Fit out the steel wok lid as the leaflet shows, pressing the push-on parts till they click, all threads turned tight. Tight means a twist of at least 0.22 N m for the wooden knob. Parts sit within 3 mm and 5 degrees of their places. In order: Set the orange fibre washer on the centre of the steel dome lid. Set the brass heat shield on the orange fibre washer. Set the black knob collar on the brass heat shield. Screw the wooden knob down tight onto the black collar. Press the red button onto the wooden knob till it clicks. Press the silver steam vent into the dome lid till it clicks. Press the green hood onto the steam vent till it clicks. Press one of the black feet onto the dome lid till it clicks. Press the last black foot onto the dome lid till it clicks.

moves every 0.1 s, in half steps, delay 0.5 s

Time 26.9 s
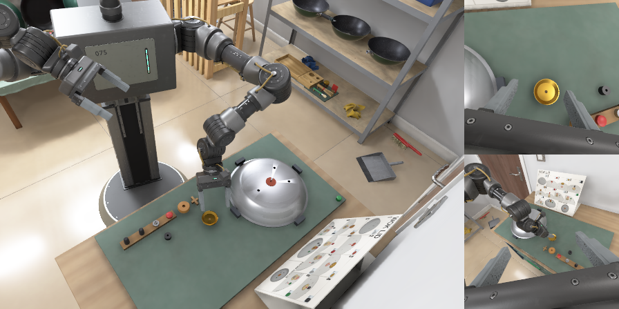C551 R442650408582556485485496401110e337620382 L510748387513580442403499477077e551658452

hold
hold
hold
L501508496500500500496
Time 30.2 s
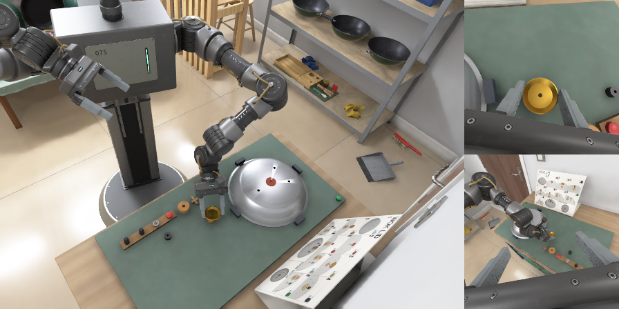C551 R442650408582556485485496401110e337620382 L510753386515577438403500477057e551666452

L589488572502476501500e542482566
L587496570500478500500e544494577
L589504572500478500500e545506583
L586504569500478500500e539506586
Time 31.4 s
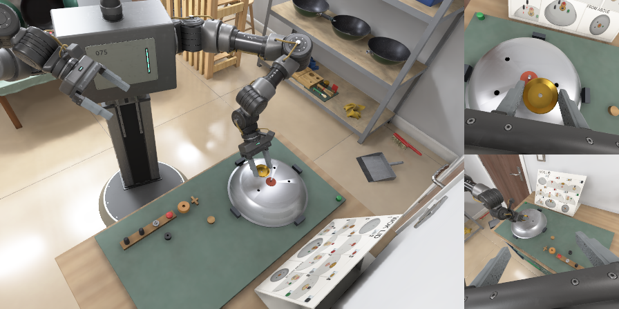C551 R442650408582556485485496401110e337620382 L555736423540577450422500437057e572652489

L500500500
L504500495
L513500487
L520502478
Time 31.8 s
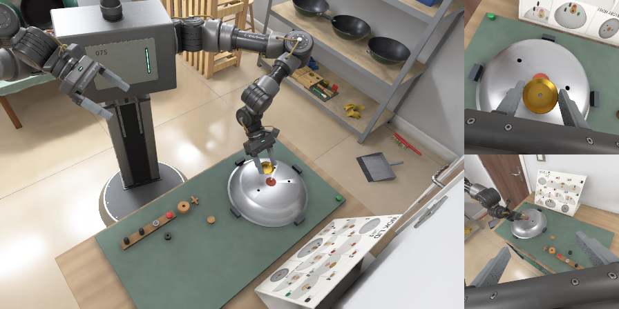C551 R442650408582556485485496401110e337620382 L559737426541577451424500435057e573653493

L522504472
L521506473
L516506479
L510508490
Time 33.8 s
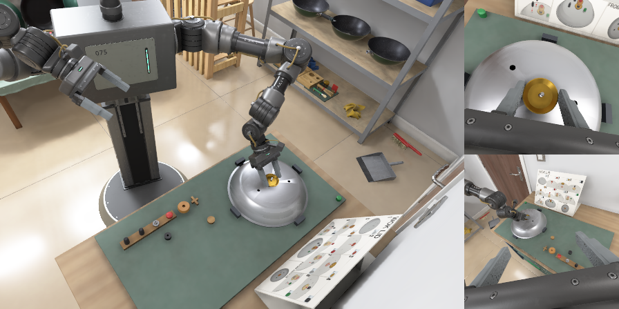C551 R442650408582556485485496401110e337620382 L564747419541577451424500435057e574659493

hold
hold
hold
hold
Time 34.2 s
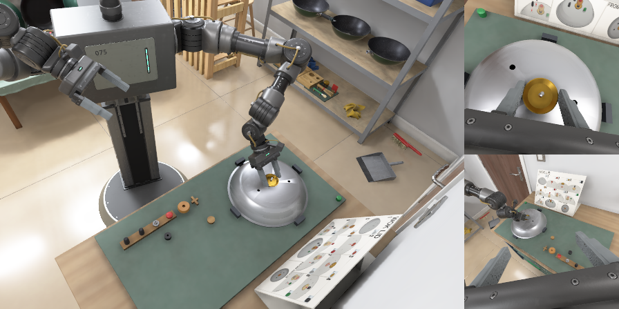C551 R442650408582556485485496401110e337620382 L564747419541577451424500435057e574659493

L500490500
L500478500
L500456500500502500500
L494442498500506500496
L468442483500514500500
L439456465500520500494e487466462
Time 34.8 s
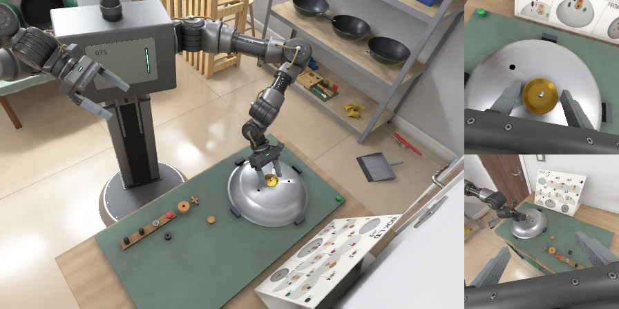C551 R442650408582556485485496401110e337620382 L564747419541577451424500435067e574659493

L416474452500522500500
L405492446500520500497
L399500444500520500500
L401502445500520500497
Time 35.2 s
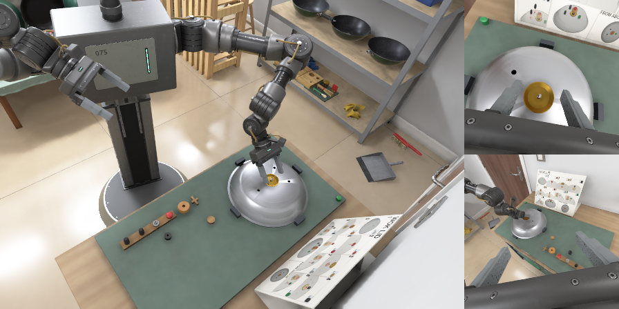C551 R442650408582556485485496401110e337620382 L564739419540577450422500437067e574655495

L401500445500520500500e452492415
L402498447500520500500e448492417
L402498447500520500500e446494423
L399500447500522500495e444496426
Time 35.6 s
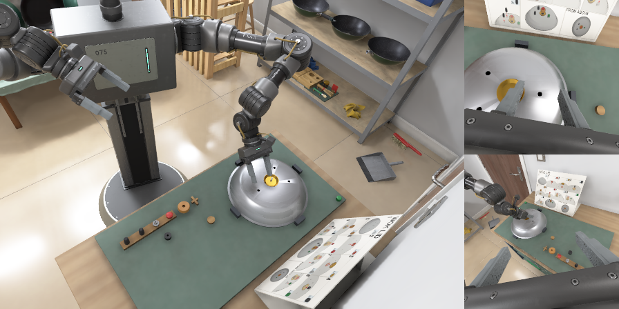C551 R442650408582556485485495401110e337620382 L549733410533577445414500449058e570650483

L398502446499522502500
L399504447499520502500
L402514447498520499500
L404522448498522499497
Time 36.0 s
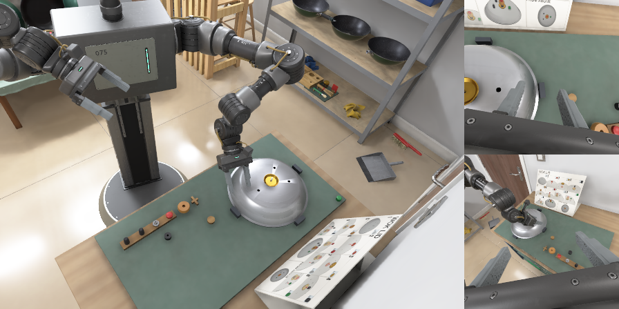C551 R442650408582556485485495401110e337620382 L529733399525577441408500461055e561649464

L405532449500522500500e446534453
L408540452499522502500e449536455
L415550456499522502500
L419556460499522502500
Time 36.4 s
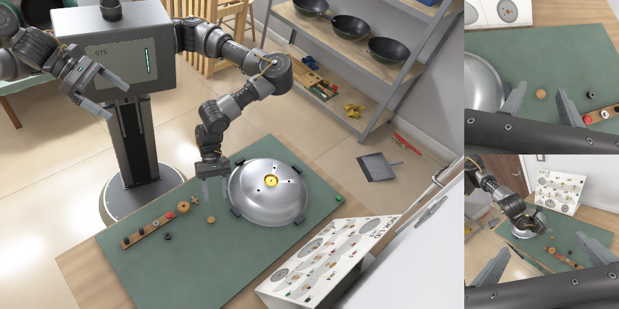C551 R442650408582556485485496401110e337620382 L508733387516577438403500475050e549650450

L433554466498520499500
L448548472498516499500
L468534483499510502500
L482522491499506502500
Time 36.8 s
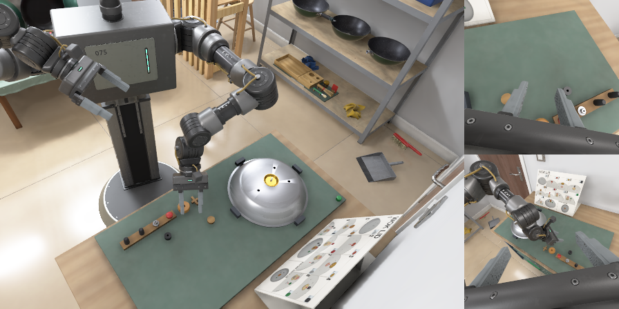C551 R442650408582556485485496401110e337620382 L488740376506577436400500490047e537656439

L492510497
hold
hold
hold
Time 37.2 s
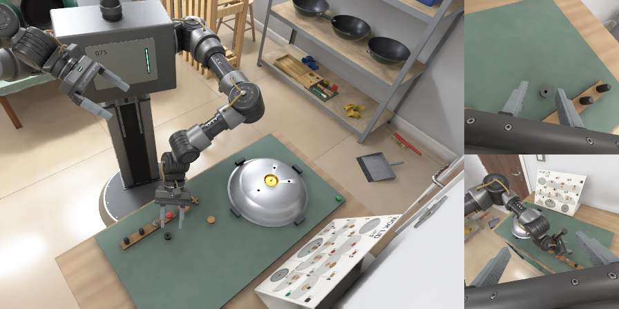C551 R442650408582556485485496401110e337620382 L474750369498576435400501504047e528666434

L501508496500500500496
L502516491
L500528490500500500494
L499532492500500500495
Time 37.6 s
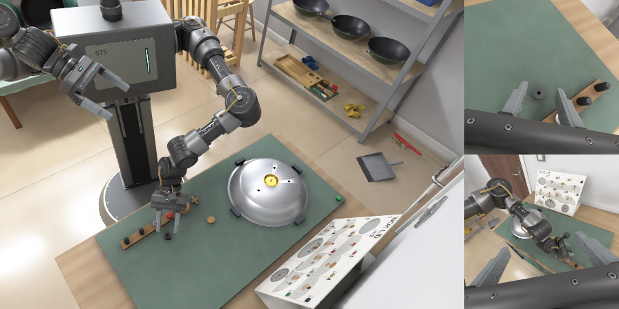C551 R442650408582556485485496401110e337620382 L471753368496576435400500506047e527669433

L499530494
L500520500
hold
hold
L500500500
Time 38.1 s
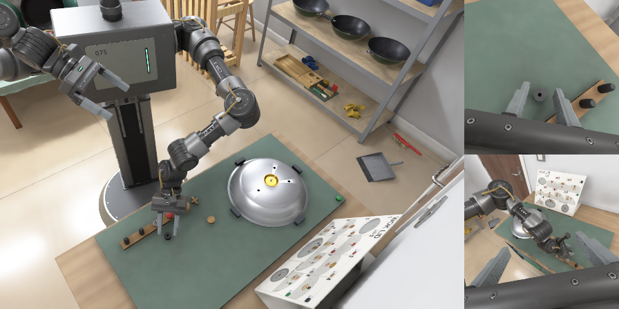C551 R442650408582556485485496401110e337620382 L472756366496576435400500506041e526671433

L500500500500500500494
hold
hold
hold
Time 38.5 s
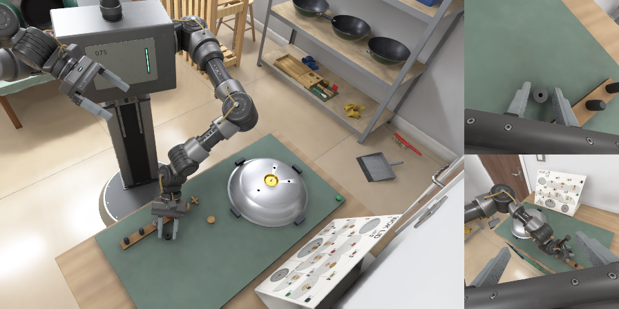C551 R442650408582556485485496401110e337620382 L471761366496576435400500507037e525674433

L500500500500500500494
hold
L500500500500500500494
hold
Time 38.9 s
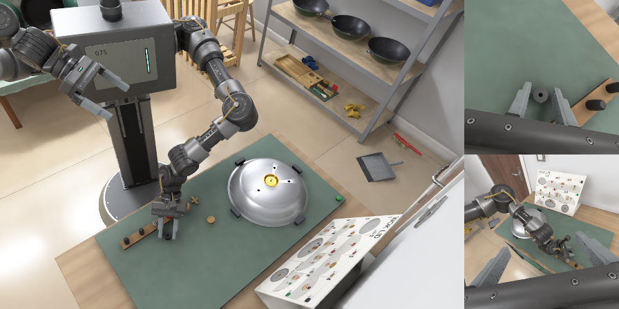C551 R442650408582556485485496401110e337620382 L471761366496576435400500507031e525675433

hold
hold
L500500500500500500494
hold
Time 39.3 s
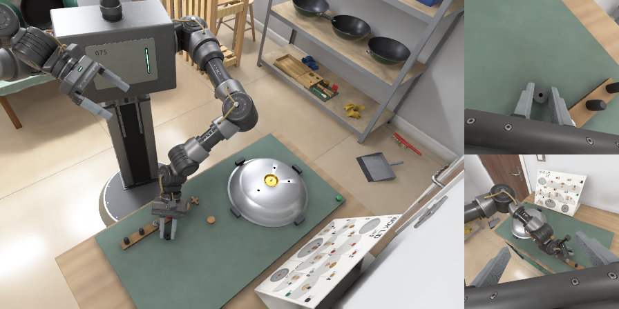C551 R442650408582556485485496401110e337620382 L471761365496576435400500507024e525675433

hold
L502492501
L508484506500498500500
L528476516500494500500
L546474528500488500500e536476515
L569470541500482500500e550470524
L582468548500480500500e555472533
L591466553500478500500e559468538
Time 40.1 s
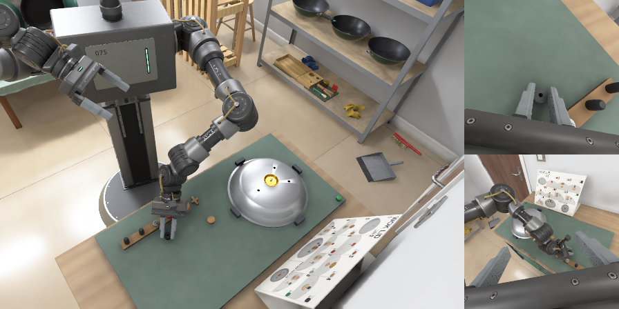C551 R442650408582556485485496401110e337620382 L472760366496576435400500506023e525674433

L591466556500476500500
L593466557500476500500
L593466557501476498500
L591468556501478498500e550466544
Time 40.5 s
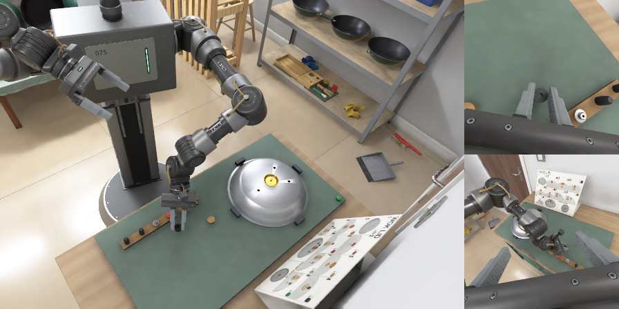C551 R442650408582556485485496401110e337620382 L482755372502576435400500497023e532670436

L591470556501478498500e546464546
L593472557500476500500e548470552
L594474558500476500500e547470557
L596476559500476500500
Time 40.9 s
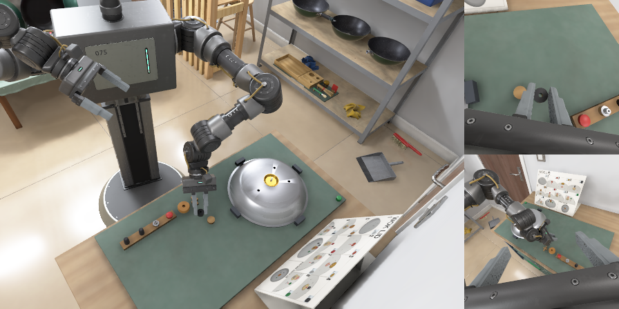C551 R442650408582556485485496401110e337620382 L501748384512576436402500481023e544664445

L594478558501476498500
L596482559503476500500
L596486559501476498500
L593490560500478500500
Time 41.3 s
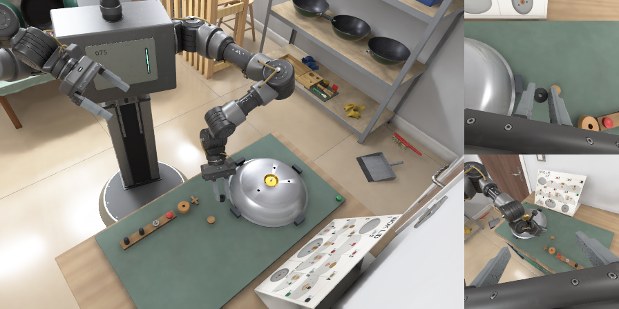C551 R442650408582556485485496401110e337620382 L519741396522576439406500466023e554657455

L590492557500478500500e536494581
L580494550500480500500e528496575
L566496542500484500500e522500563
L545500530500488500500e513504548
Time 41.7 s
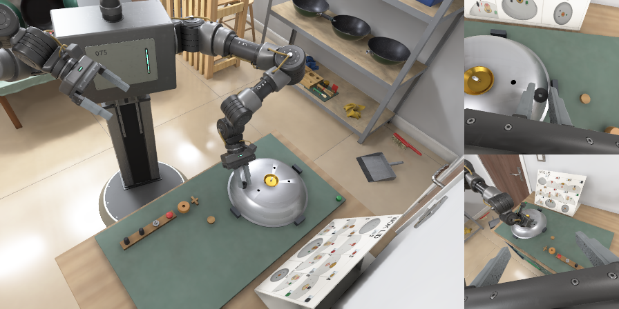C551 R442650408582556485485496401110e337621382 L539737408532576444413500451023e564653470

L529500518e510502526
L514498508501496498500e502500507
Le499500502
L498500499500500500500
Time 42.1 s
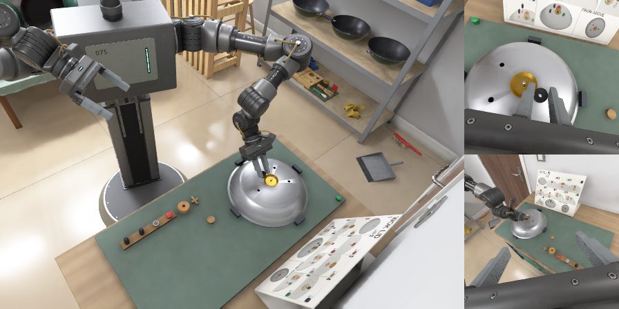C551 R442650408582556485485496401110e337620382 L556736419540576449421500439023e571652486

hold
hold
L504500495
L507500491
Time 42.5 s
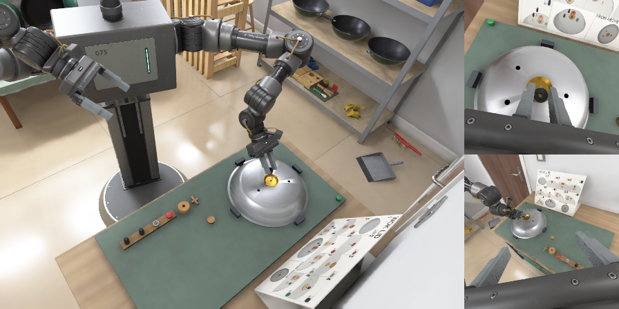C551 R442650408582556485485496401110e337620382 L561736423542576451424500435023e573653494

L511502486
L514504485
L513506487
L509506492
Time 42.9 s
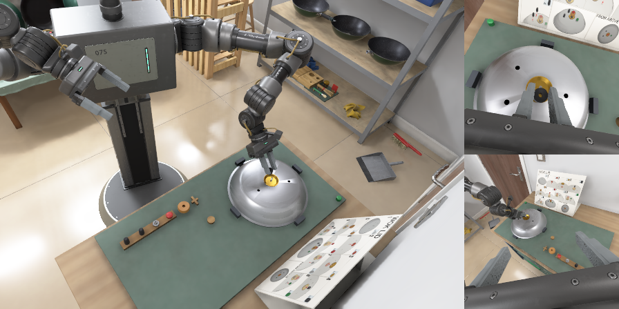C551 R442650408582556485485496401110e337620382 L561736422542576451424500435023e573653493

L502508497
L500510500
L500514500
L500514500
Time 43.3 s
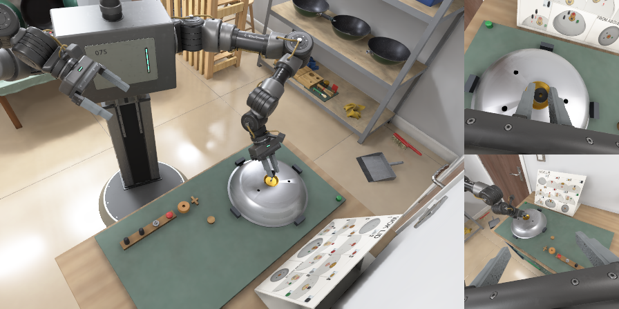C551 R442650408582556485485496401110e337620382 L564736420542576451424500435023e574653493

L500516500
L500516500
L500516500
L498514499
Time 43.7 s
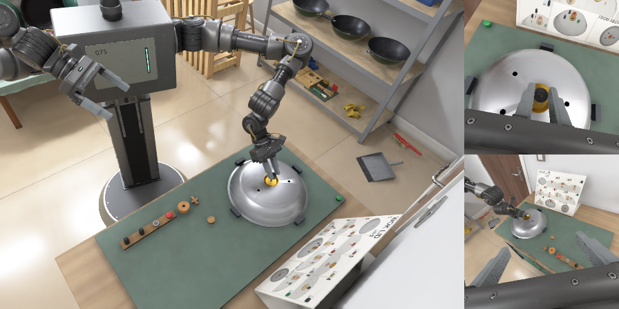C551 R442650408582556485485496401110e337620382 L564738419542576451424500435023e574655493

L499514502
L500516500
hold
hold
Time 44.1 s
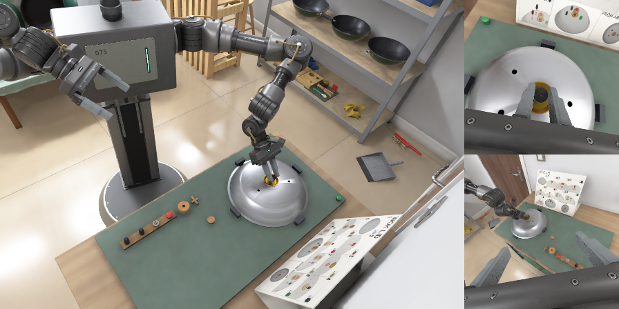C551 R442650408582556485485496401110e337620382 L564742419542576451424500435023e574657493

hold
hold
hold
L500500500500500500510
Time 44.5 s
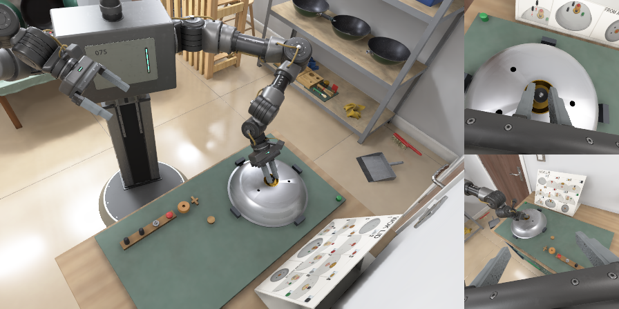C551 R442650408582556485485496401110e337620382 L564745419542576451424500435023e574659493

hold
hold
hold
L500500500
hold
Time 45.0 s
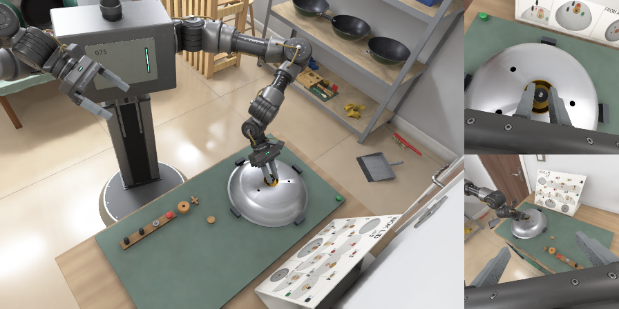C551 R442650408582556485485496401110e337620382 L564744419542576451424500435023e574659493

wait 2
L500490500
L500478500500498500503
L497462500499494504500e499470492
L493456499499486507505
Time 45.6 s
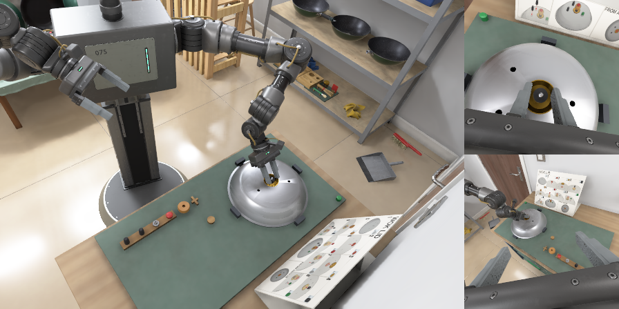C551 R442650408582556485485496401110e337620382 L564745419542576451424500435033e574659493

L475468493501478511500
L453488486503470515503
L439502481502466517500
L433508478502466517504e447476393
L430510479504466518500e440468398
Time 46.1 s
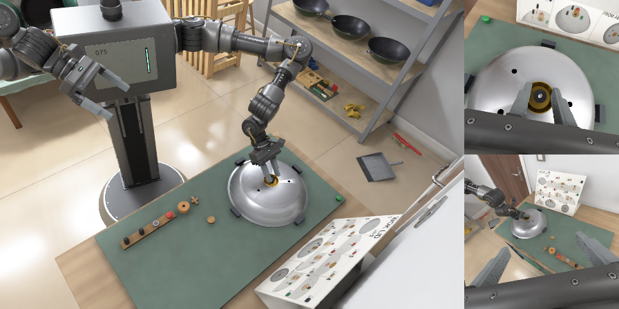C551 R442650408582556485485496401110e337620382 L564741419542576451425499434036e574656493

L432508483504466518503e437468408
L431506482504466518500e434468416
L431508482502464517504e438474426
L432506480502466517500e445488440
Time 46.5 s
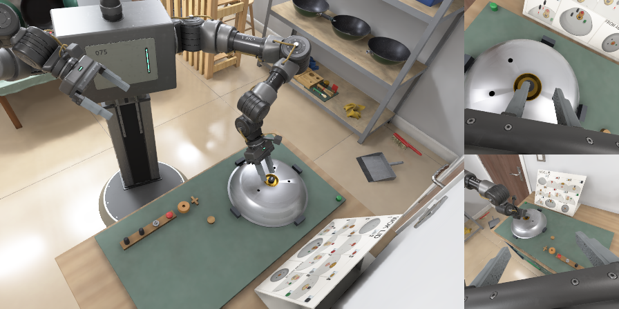C551 R442650408582556485485495401110e337620382 L557737417543581459439493421041e568650478

L431508482502466520503e450494451
L431508482502466520500e447486454
L432506480501466518503e448486457
L430504479502466517500
